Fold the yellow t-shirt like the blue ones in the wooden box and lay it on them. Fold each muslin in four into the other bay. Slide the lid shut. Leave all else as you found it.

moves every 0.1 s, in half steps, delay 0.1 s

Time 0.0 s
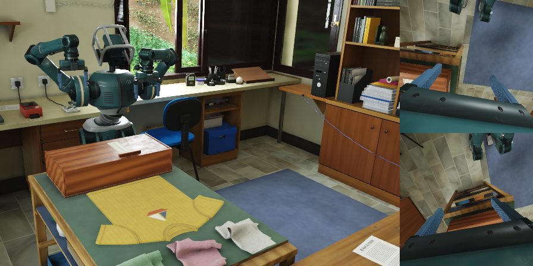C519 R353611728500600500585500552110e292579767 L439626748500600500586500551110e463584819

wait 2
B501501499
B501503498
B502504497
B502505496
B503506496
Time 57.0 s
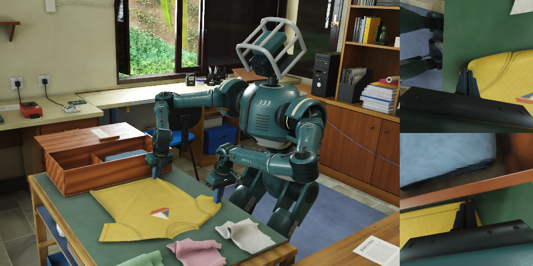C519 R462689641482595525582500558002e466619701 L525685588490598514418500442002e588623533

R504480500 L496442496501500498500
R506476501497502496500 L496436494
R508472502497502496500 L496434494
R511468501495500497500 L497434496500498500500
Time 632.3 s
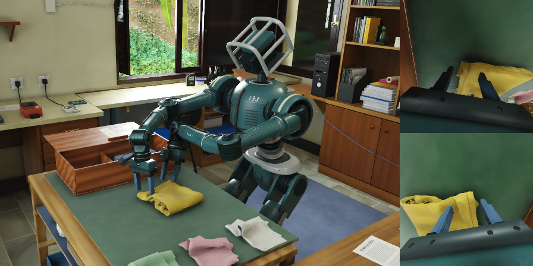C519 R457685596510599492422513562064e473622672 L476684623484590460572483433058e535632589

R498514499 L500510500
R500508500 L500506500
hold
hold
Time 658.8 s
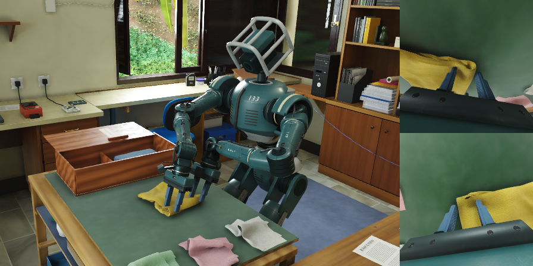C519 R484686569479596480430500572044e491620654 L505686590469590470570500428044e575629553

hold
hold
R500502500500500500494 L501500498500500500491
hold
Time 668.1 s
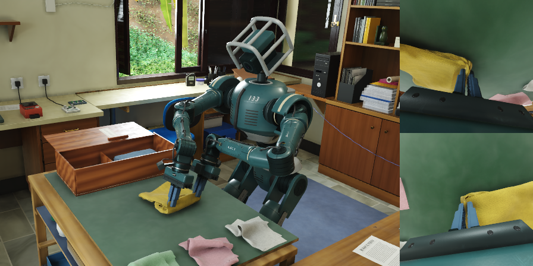C519 R484682569479596480430500571007e490619654 L505682590468590470570500428007e574628553

R499490502 L499488502
R499490502 L499488502
R497488501 L499488502
R498488499 L497488501
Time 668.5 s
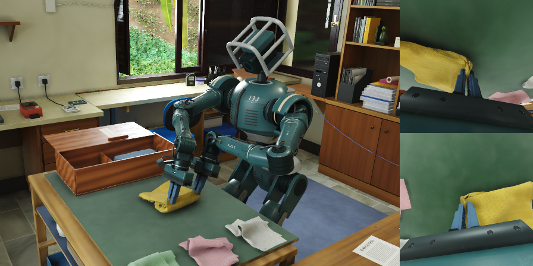C519 R483680569479596480430500571007e489617655 L505680591468590470570500428007e574627553

R500488500 L498488499
R500488500 L500490500
R497488501 L500490500
R497490501 L499488502
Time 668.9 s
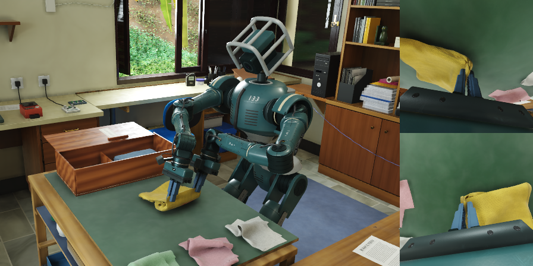C519 R483677569479596480430500571007e489616655 L504677591468590470570500428007e573626553

R499490502 L499488502
R499490502 L499490502
R499490502 L497490501
R500492500 L497492501
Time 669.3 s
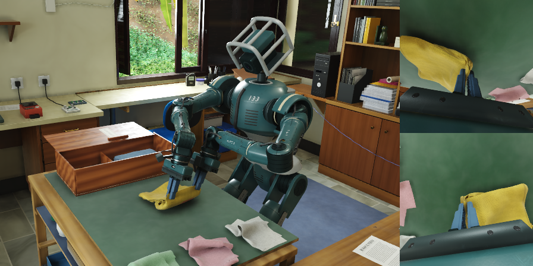C519 R483675570479596480430500571007e488615655 L504675591468590470570500428007e573625553

L500496500
hold
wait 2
R500492500 L500492500
R500482500 L500484500
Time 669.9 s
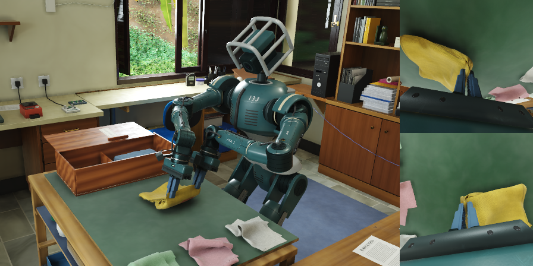C519 R483674570479596480430500571007e488614655 L504674591468590470570500428007e573625553

R497472501 L499474502500498500500
R496468503 L498466504
R496462504500498500500 L497460505e487476503
R496458504 L496458504500498500500e488474501
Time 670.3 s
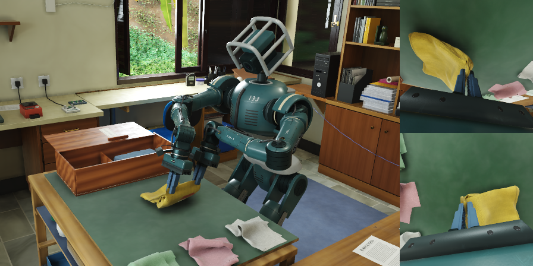C519 R482669570479596480430500571007e488612656 L504669591469590469570500429007e572623553

R495456506 L495458506e488476501
R496458507 L495458506
R494458508 L494458508
R491460509e492472512 L493458510
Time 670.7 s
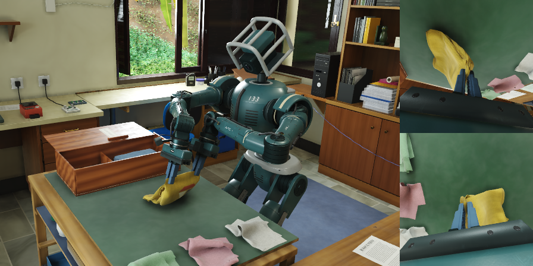C519 R481659571479596479429500571007e485606657 L503659593469590469571500429007e568616553

R489460512 L490460511
R488460514500502500500 L489460512500502500500
R488464514 L488464514e483466507
R488468514500502500500 L489468512e487454507
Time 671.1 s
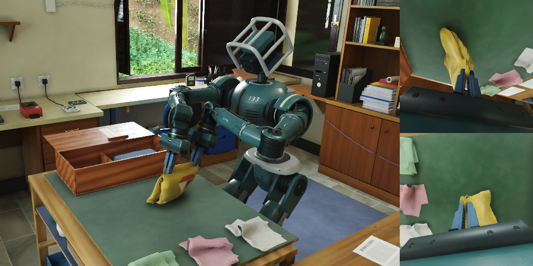C519 R479651573479596479430500571007e484602659 L501651595469590469570500429007e566613555

R490476511 L490476511e491466504
R491484509 L494484508
L496490504500502500500
hold
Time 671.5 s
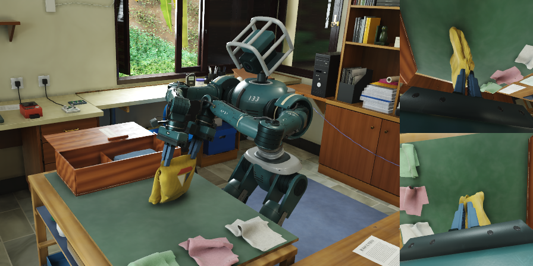C519 R477646576479596479430500572007e482599662 L499646597469590469570500429007e563606556

hold
R500500500
hold
hold
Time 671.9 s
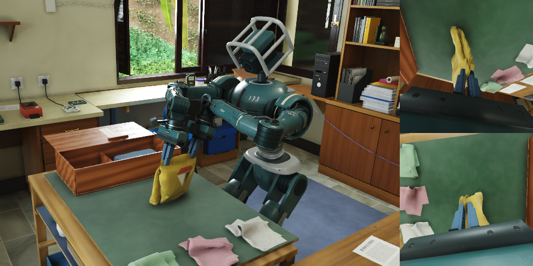C519 R477645576479596480430500572007e482599662 L499645598469590469569500428007e563606556

hold
R500494500 L500496500
R500484500e500484500 L500484500e500484500
R500472500e500470500 L500470500e500468500
R502460501e501460498 L500458500e500460500
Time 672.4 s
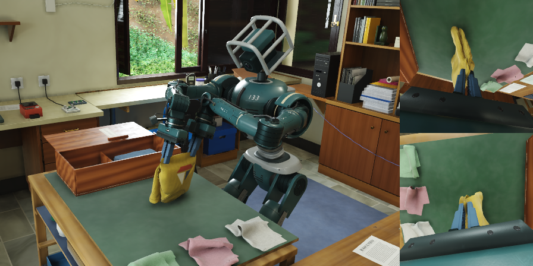C519 R477642576479596479430500572007e482595662 L499642597469590469569500428007e563603556

R502450501e503458499 L500452500e500458500
R501456498e503462499 L500456500e500462500
R500466500e501466498 L502464501e500466500
R498468499e500468500 L500468500e500468500
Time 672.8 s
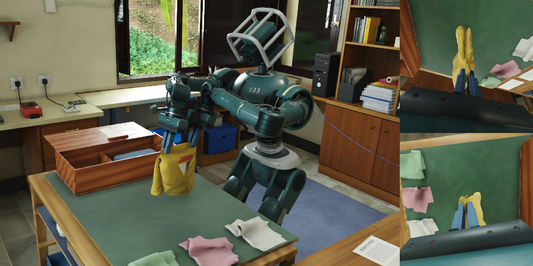C519 R477633576479596480430500572007e482587662 L499633598469590469569500428007e563594556

R498466499e500466500 L500468500e500466500
R500466500e500464500 L500466500e500464500
R502466501e500464500 L500466500e500466500
R500464500e500466500 L500466500e500466500
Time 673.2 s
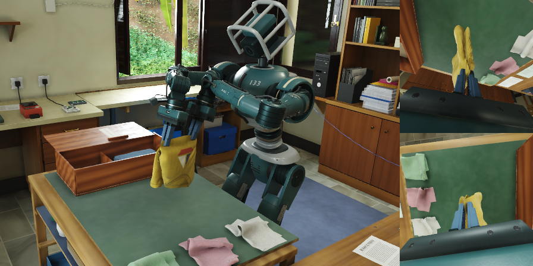C519 R477625576479596480430500572007e482580662 L499625597469590469569500428007e563587556

R500466500e500466500 L500466500e500466500
R500466500e500466500 L500466500e500466500
R500464500e500464500 L500464500e500466500
R500464500e500464500 L500464500e500464500
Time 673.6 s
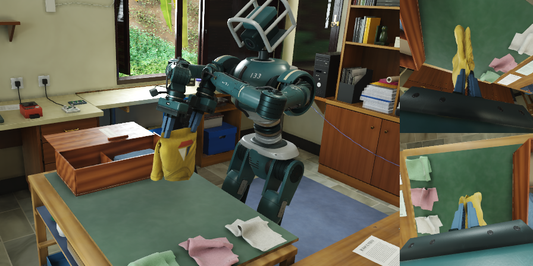C519 R477617576479596480430500572007e482572662 L499618597469590469569500428007e563579556

R500466500e500464500 L502466501e500464500
R500464500e500464500 L502464501e500464500
R500464500e500464500 L500462500e500462500
R500468500e500466500 L500466500e500464500
